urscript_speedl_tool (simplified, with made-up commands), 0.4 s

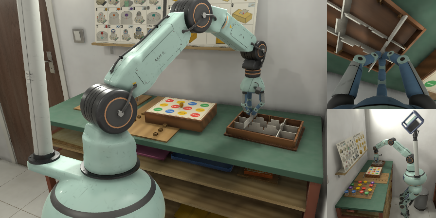R 342 458 1063, 2 100 -5, -84 5 54, 0, tips 0 -9 147, 6 5 146, -6 5 146. Base. Camera 535, -2 37 93, 100 5 0

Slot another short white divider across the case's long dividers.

speedl(in_tool([0.005, 0.002, 0.017, 0.01, -0.11, 0.01]), a=5)
rq_move(255)
set_thumb([0.000, 0.000, 0.000])
set_index([0.000, 0.000, 0.000])
set_middle([0.000, 0.000, 0.000])
set_base([0.000, 0.000, 0.000])
